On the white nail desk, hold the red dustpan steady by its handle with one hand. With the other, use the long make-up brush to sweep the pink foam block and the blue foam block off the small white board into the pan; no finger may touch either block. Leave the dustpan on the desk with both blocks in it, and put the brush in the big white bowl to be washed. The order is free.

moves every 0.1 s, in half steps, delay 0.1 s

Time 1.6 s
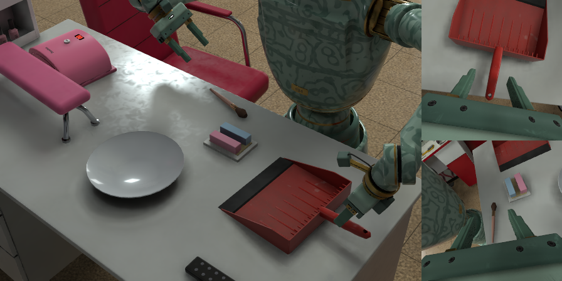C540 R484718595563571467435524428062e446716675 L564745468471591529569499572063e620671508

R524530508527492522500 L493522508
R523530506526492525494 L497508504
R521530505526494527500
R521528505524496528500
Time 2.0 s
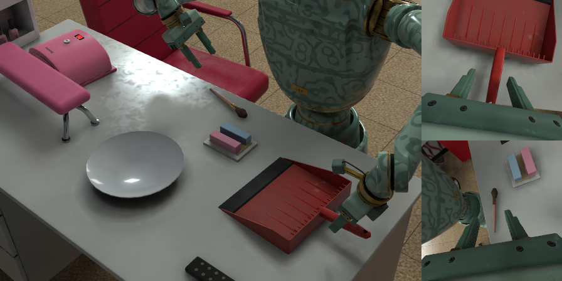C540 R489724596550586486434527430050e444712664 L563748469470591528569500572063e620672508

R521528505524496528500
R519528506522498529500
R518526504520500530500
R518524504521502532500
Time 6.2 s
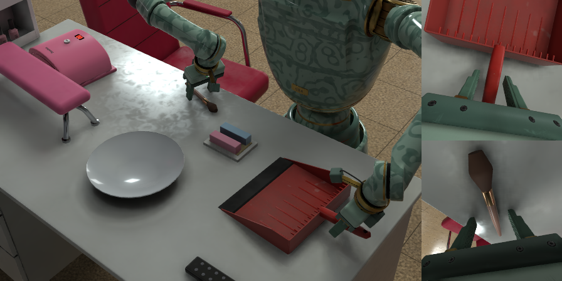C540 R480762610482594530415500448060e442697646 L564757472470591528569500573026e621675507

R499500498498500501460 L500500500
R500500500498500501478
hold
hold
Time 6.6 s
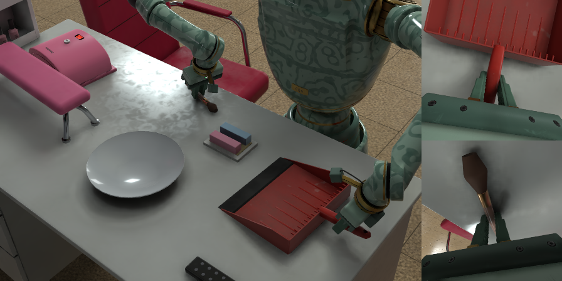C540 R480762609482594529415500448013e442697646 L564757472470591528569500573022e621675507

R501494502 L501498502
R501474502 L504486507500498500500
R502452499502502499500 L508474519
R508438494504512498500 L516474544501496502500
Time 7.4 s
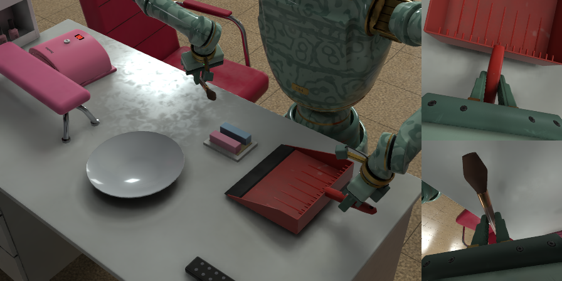C540 R484747606493592538406506467013e443691642 L570754489470592525565501576022e639670513

R522488477512536494500 L511504551503500501500
R526490480511534494500 L502508535500500500500
R525492478511534494500 L495510521499500498500
R522494477510536493500 L496508509
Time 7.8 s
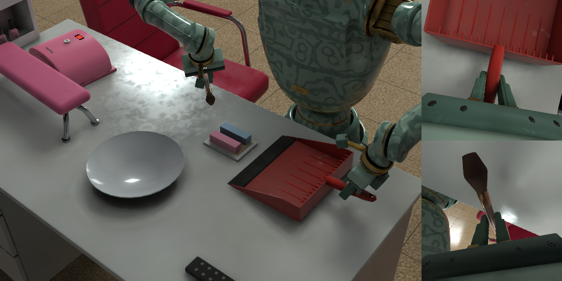C540 R489745601508588546401513494013e445695636 L570755497470592525564500577022e642670514

R522492477510536493500
R525492478511536494500
R524492476511534494500
R524492476510536493500
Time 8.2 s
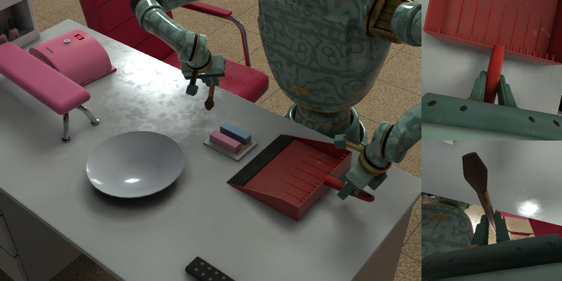C540 R494743595526584549404517522013e446700633 L570756498470592525564500577022e642671514

R524492476510536493500
R524492476511536494500
R523492475511534494500e511538494
R523492475510534493500
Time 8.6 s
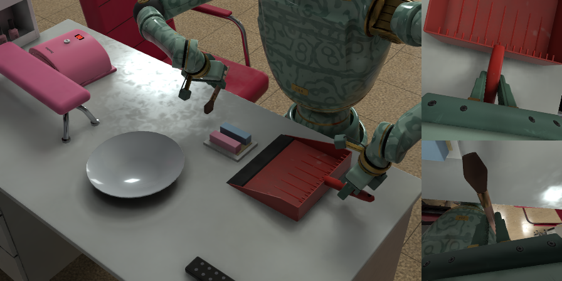C540 R499741590543578546414519548013e448707632 L570756498470592525564500576022e642671514

R523494475510536493500
R523500475511534494500
R520506478509530495500
R513514486505520497500
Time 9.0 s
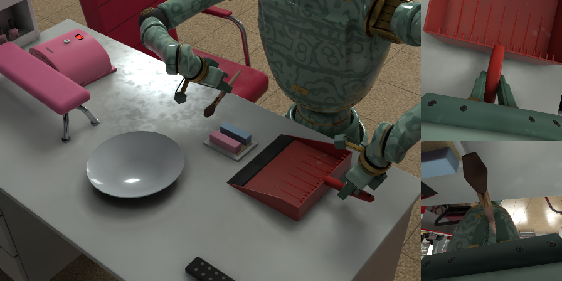C540 R503741584557572539430518569013e451715631 L570756498470592525564500576022e642671514

R506522495502510499500
R502516499
hold
hold
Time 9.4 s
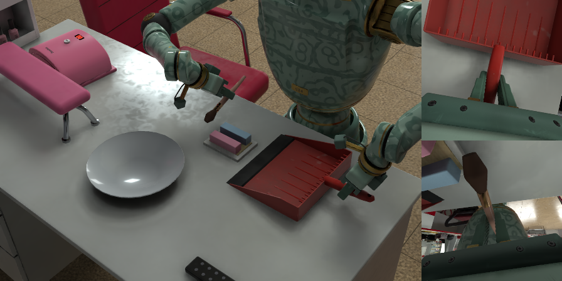C540 R504745583559572537433517572013e452718632 L570756498470592525564500576022e642671514

hold
hold
R501498502
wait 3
R513506495 L494500505
R526512489 L486500512
R532514483 L483498516
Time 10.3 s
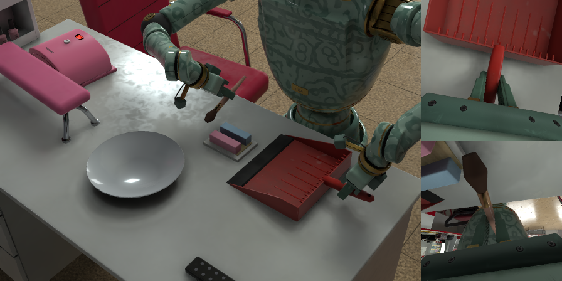C540 R506745583559572537433517572013e453719630 L569756498471592525564500576022e641670514

R533510481 L485496515
R535506477 L491496509
R537504472
R540502468
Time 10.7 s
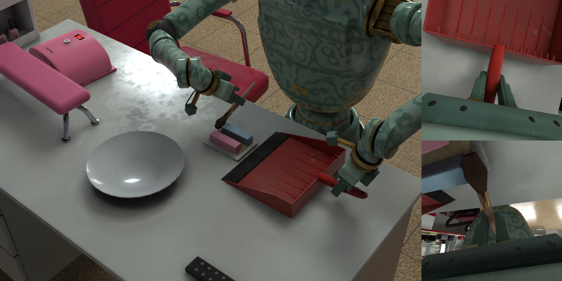C540 R513748578559572537433517572013e458721624 L567756500472593524565500576022e639669513

R542500464
R548500462
R548500459
R548500459e543508457
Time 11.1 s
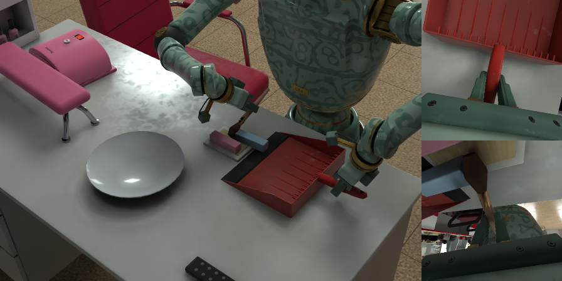C540 R523748570559572538433517572013e465721614 L567756500471593524565500576022e640669513

R549500461
R549502461
R548504459
R549506461
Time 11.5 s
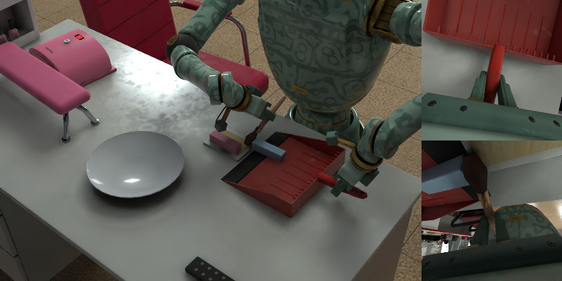C540 R533748561559571538433517572013e475722605 L567756500471593524565500576022e640669513

R548506462
R538504469
R526500480
R507482496
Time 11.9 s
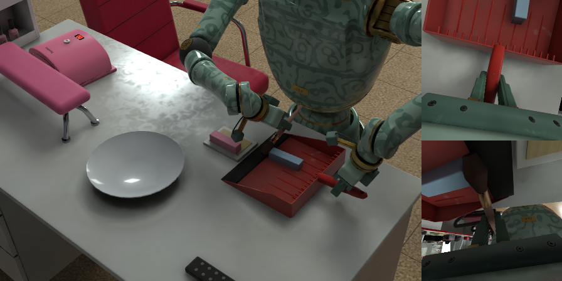C540 R542750553559571538433517572013e483720599 L567756500471593524565500576022e640669513

R488462511
R459452526
R438452537
R421470544
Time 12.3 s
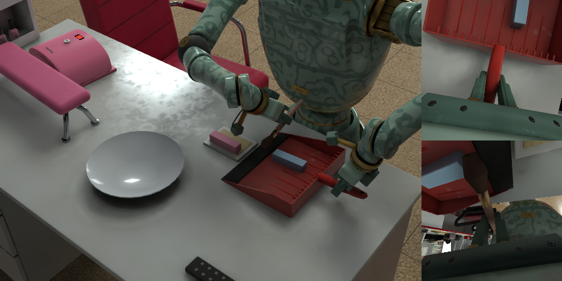C540 R537742556559572537433518572013e475717602 L567756500471593524565500576022e640669513

R411488546e437496551
R408496548
R408500548
R407500546 L499498503501500502500
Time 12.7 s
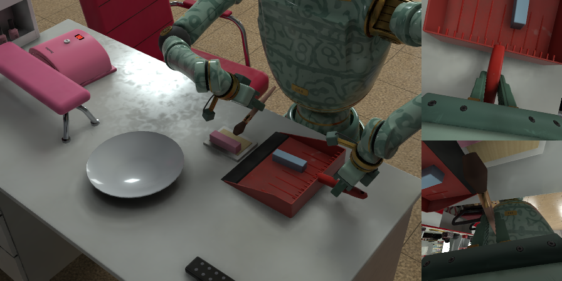C540 R518739565559572537434518573013e462715614 L567756500471593524565500576022e640669513

R410500545
R425506537
R443514530
R466520518
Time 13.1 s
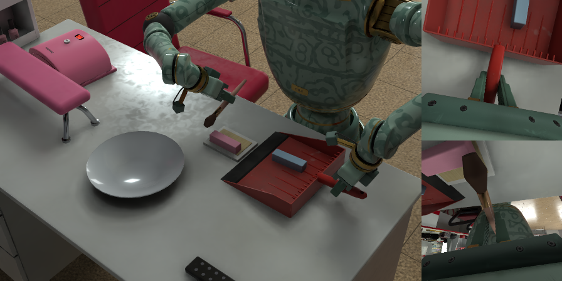C540 R501741574559572537433518572013e453711625 L566756500471593524565500576022e640669513

R489524508
R499516503500500500500
hold
hold
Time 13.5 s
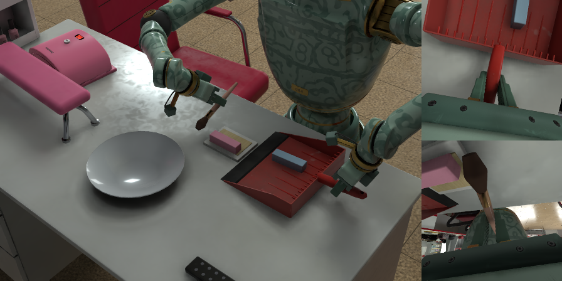C540 R498744575559571537433518572013e453712626 L567756500471593525565500576022e640669513

R510508493
R521514484
R529514478
R531510477
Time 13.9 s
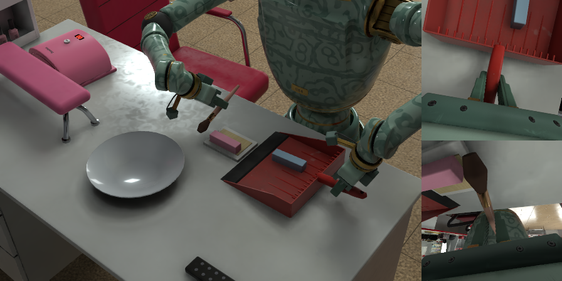C540 R501746573559571537433518572013e455714623 L566756500471593524565500576022e640669513

R533506473
R536502470e528512467
R540500468
R543500466
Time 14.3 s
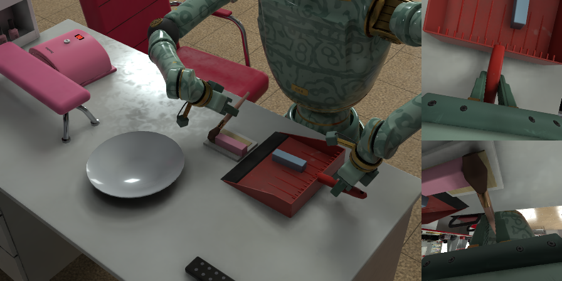C540 R508748567559571537433517572013e461716616 L566756500471593524565500576022e640669513

R546500462
R547500460
R548498459
R549498461
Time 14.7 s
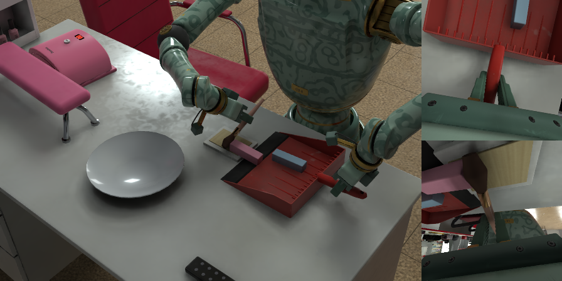C540 R518748558559571538433517572013e469715606 L566756500471593524565500576022e640669513

R548502462
R549506461
R548506462
R546506462
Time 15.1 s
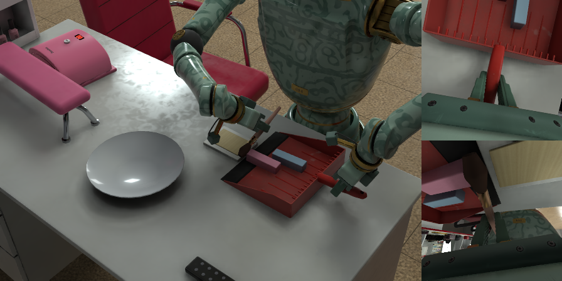C540 R529749549559571538433517572013e480714598 L566756500471593524565500576022e640669513

R536504470
R526502480
R512502489
R504500498498500501500
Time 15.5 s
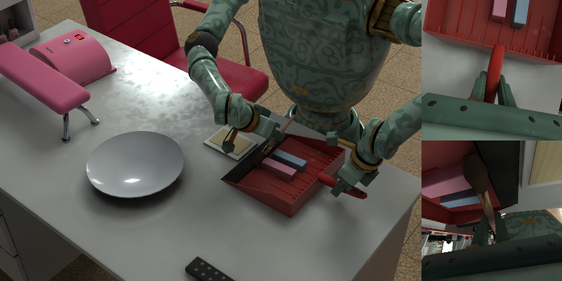C540 R536750543559571538433517572013e487712593 L567756500471593525565500576022e640669513

hold
hold
R493476508 L500500500
R481454512500502500500 L500504500500500500533
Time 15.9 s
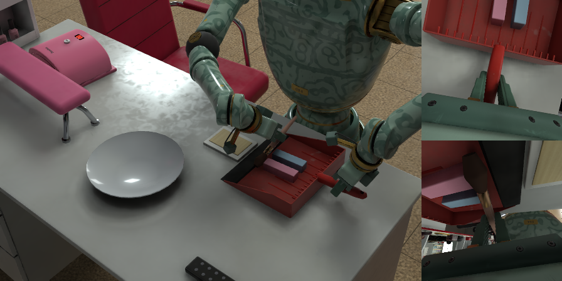C540 R536750543559572537433518572013e485712594 L567756500471593525565500576022e639669513

R457444509496508502500e460486519
R434448503494516505500 L501502502
R416468490491526509500
R407492481489532510500 L503498501
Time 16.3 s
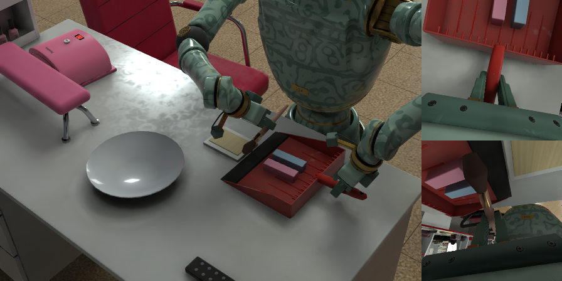C540 R525739544560575529439519577013e475708599 L566757500471592525565500576022e639669513

R404504476489532510500 L507482496
R403506474488532511500 L512462494
R403504474488534511500 L521438493
R402504477488534511500 L529422499500500500514
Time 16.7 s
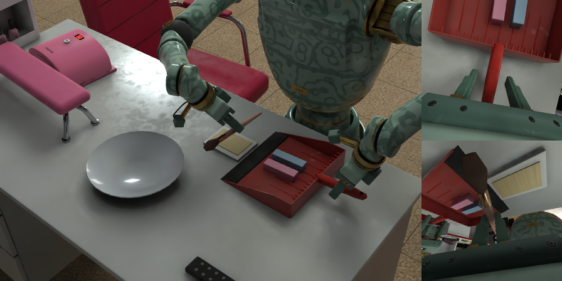C540 R503739539558581508458521588013e466708607 L568752499471593525565500576055e643667516

R400504478488534511500 L532418517
R402504477488534511500 L533426537500500500508
R401504475487534514500e483506520 L532438544
R400504473487534514500 L526452541502500499503
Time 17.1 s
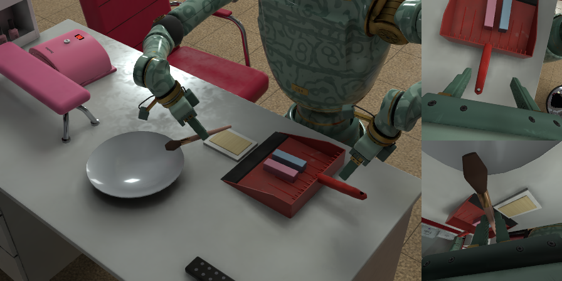C540 R482740534551585486480527594013e461708612 L575735504470592524564501577077e655666523

R400504473488534511500 L518466531
R399504476488534511500 L514478522
R402504477488532511500 L506488512
R407510478488530511500
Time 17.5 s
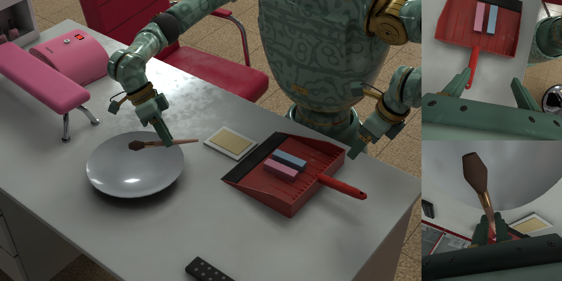C540 R460742528538586467502535594013e459708615 L579729509470592525564500577080e660668526

R430528483491524509500
R453546488495516507500
R478548493496508505500
R495544498
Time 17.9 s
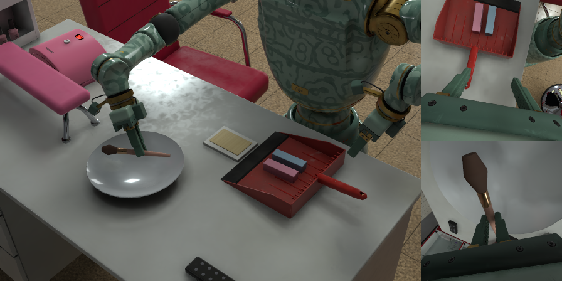C540 R446749525528586458514540591013e460710615 L579728510471592525564500576080e660668526

R500534500
R503524501
R503512501
hold
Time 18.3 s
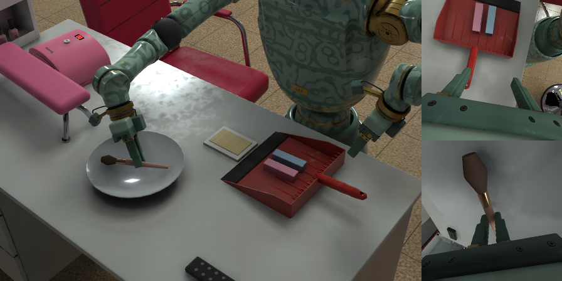C540 R446755525527586457514541590013e460713615 L578728510471592525565500576080e660668526

hold
hold
R500498500500500500518
hold
hold
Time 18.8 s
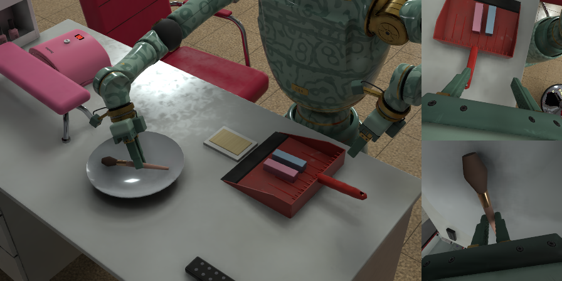C540 R446756525527586457514541590032e461713615 L578728510471592525565500576080e660668526

hold
R497488508
R492470515
R486448530500500500503 L501498502
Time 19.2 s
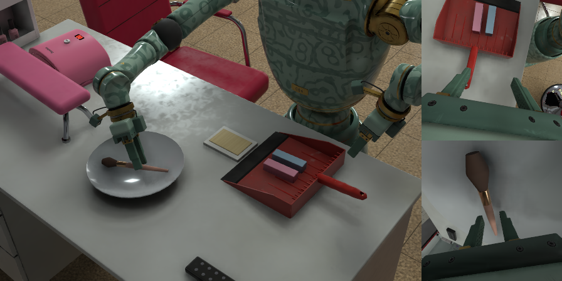C540 R445754526527586457514541590031e459712616 L579728509471592525565500576080e660668526

R486430546
R490424562500500500525
R500428572
R507438573502500499515e468498564
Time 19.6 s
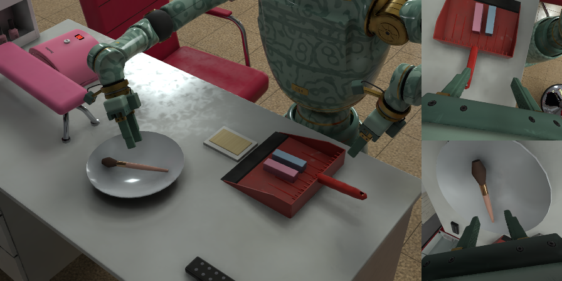C540 R442739536526586456514541590058e451709629 L579728510471592525565500576080e660668526

R511446569
R508458554502498499507
R506472537
R505484522
